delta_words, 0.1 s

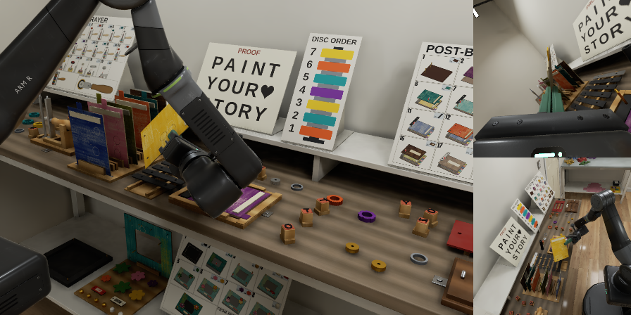R -127 305 881, -42 -14 90, 69 60 42, 1. Base. Camera 462, 1 37 93, 100 -2 0

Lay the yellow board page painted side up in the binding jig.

R right 17 down 5 near 19 tipnear 2 cw 8 tipleft 12 close 1 B500500500
